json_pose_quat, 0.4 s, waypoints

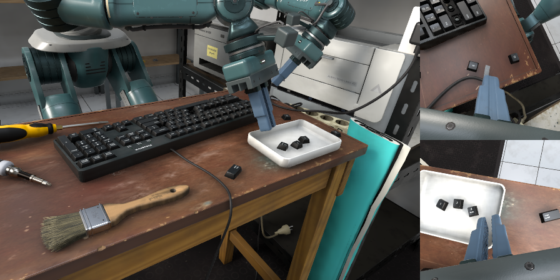R 630 51 61, 43 12 -89, 27 -96 0, 7. L 469 290 56, -36 -43 -83, -76 65 0, 0. Base. Camera 921 -359 289, -64 60 -49, 65 75 7
{"right": {"position": [0.630, 0.051, 0.061], "rotation": [0.030, -0.964, -0.131, -0.229], "gripper": 0.007}, "left": {"position": [0.469, 0.290, 0.056], "rotation": [0.265, 0.402, -0.868, 0.124], "gripper": 0.000}, "base": [0.000, 0.000, 0.000]}

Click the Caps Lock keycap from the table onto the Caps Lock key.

{"right": {"position": [0.647, -0.027, 0.063], "rotation": [0.041, -0.952, -0.149, -0.264], "gripper": 0.042}, "left": {"position": [0.469, 0.290, 0.055]}}
